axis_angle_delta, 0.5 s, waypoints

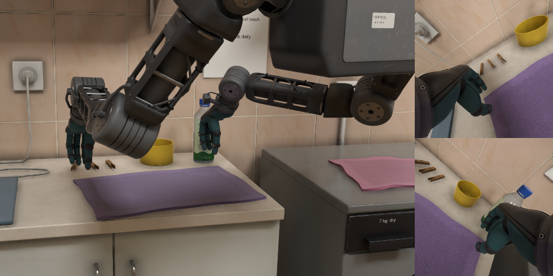R 611 -68 69, 0 0 -100, 100 -9 0, 37, tips 15 21 124, 21 73 125, 4 73 125, -12 74 122. L 645 288 60, -1 0 -100, -100 10 1, 37, tips 15 -21 124, 21 -73 125, 4 -73 125, -12 -74 122. Base. Camera -762 771 463, 83 -50 -22, -51 -86 3

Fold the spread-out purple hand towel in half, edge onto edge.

right position: 0.2 -0.2 -4.4; rotation: 0.33 -0.19 -0.92 0.5; gripper: 3.7; thumb: 0.0 0.0 0.0; index: 0.0 0.0 0.0; middle: 0.0 0.0 0.0; ring: 0.0 0.1 0.0
left position: 1.4 0.0 -4.4; rotation: -0.35 -0.93 0.12 0.3; gripper: 3.7; thumb: 0.0 0.0 0.0; index: 0.0 0.0 0.0; middle: 0.0 0.0 0.0; ring: 0.0 0.0 0.0
base: 0.0 0.0 0.0
